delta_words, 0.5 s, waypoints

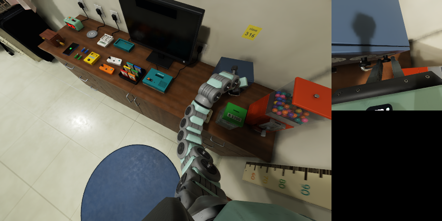R 493 622 399, 73 64 22, 68 -72 -15, 25. Base. Camera 742, 0 93 36, 100 0 0

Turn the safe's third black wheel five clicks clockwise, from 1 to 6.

R right 1 down 1 tipaway 5 cw 1 tipleft 21 close 10 B500500500
